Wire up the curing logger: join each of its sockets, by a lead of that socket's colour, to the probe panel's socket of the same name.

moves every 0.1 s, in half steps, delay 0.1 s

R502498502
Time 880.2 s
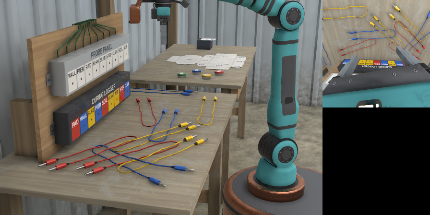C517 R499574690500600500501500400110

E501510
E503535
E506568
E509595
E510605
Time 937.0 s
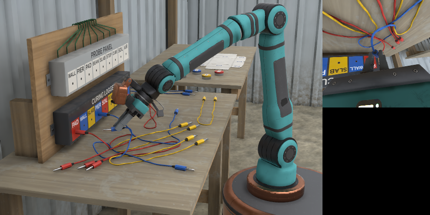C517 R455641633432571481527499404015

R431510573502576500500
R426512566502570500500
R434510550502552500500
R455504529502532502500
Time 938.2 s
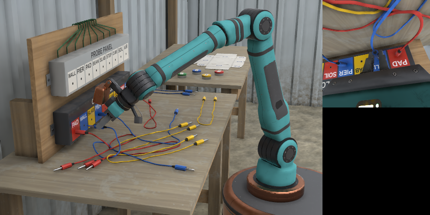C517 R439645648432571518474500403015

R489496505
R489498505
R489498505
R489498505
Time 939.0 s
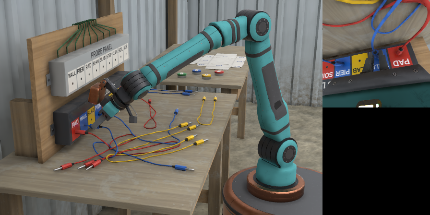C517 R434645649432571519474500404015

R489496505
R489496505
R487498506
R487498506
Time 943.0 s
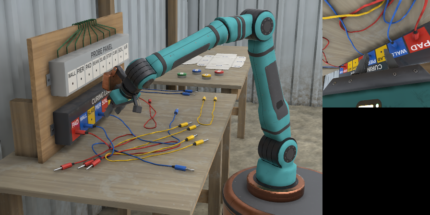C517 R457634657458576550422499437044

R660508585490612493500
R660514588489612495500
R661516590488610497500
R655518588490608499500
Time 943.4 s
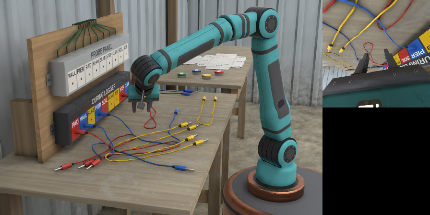C517 R484636671498581559400498500044

R641516579490600499500
R617514566492590500500
R584508545494568500500
R551506528496548500500
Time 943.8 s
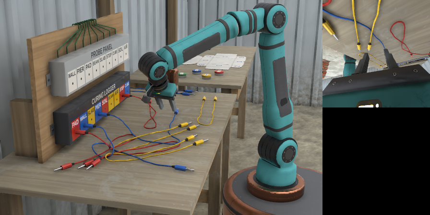C517 R505639683527584548414499550044

R525502514497526500500
hold
R504498504500504500500
hold
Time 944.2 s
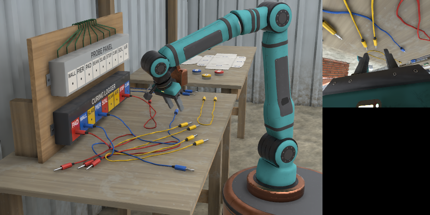C517 R512640687536585539427500568044

hold
hold
R510514507503500497491
R518532516507500493500
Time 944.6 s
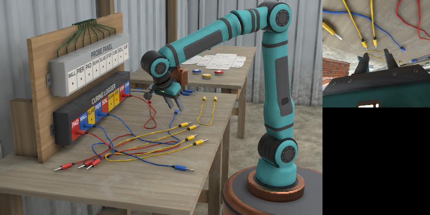C517 R512640687536585539427500568041

R527558526513500488500
R530572532516500485500
R529576531516500485500
R523566525515500486500
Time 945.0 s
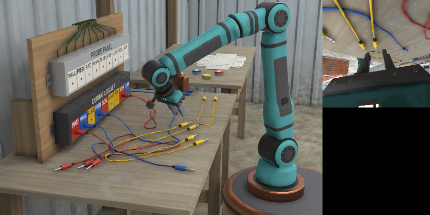C517 R516650691542578545427500568035

R516550518512500489500
R510534510507500493500
R507518504504500496500
hold
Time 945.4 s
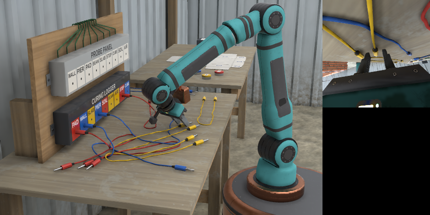C517 R519659694547572550427500568035

hold
hold
R500498503500500500472
hold
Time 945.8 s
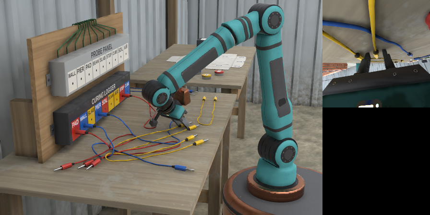C517 R519660694547572551427500568035

hold
hold
R501494501499498501500
R498476504499492501500
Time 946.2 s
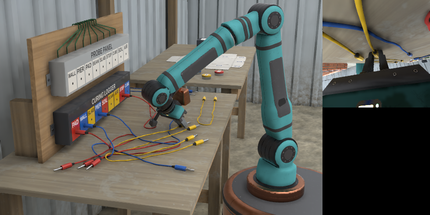C517 R519660694548572551427500568015

R493456510500480500500
R473442524500456500500
R453440540500432500500
R433452554500414500500
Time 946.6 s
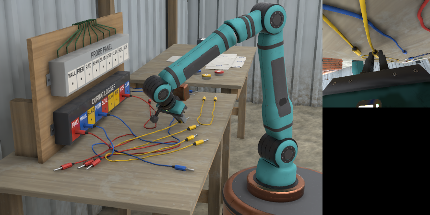C517 R516653696539572558417500555015

R423466563503406501500
R417478567503402501500
R413482565502400501500
R412484565502398502500
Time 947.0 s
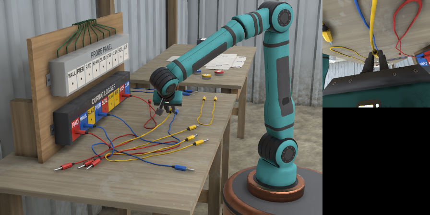C517 R502647707503572570400501503015

R412484566502398504500
R413486566501398504500
R414486564500400504500
R414488559501404503500
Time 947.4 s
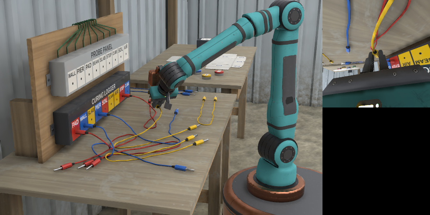C517 R489645717466571562413501451015

R414490557499408502500
R415492550500420503500
R418494544498432504500
R431496533500452504500
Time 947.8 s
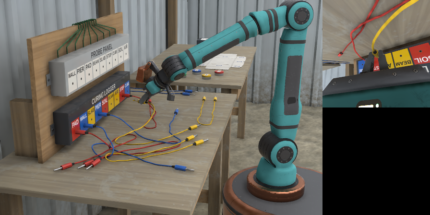C517 R471644728437571531457501410015

R445500523499470503500
R467500513501484502500
R483500507
hold
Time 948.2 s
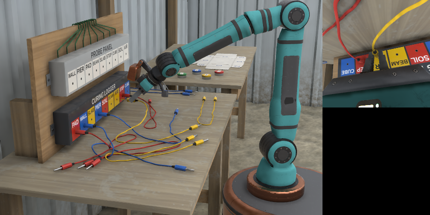C517 R462644732432571519473500404015

hold
hold
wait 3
R501498498
hold
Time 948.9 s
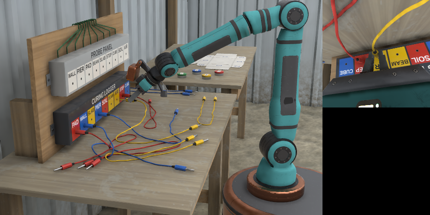C517 R462644732431570518474500403015

hold
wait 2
R498498501500502500500
R494498502498504501500
R490500503
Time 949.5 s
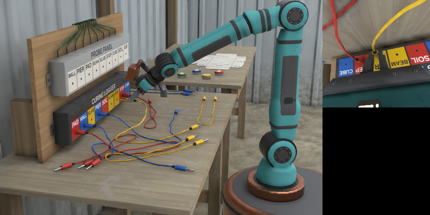C517 R461644732432570519474500403015

R491498505500504500500
R491498505
R490498503
R488498503
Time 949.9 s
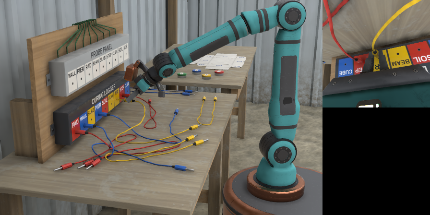C517 R459645732432571520472500404015

R488498503
R488498503
R490498503
R488498503
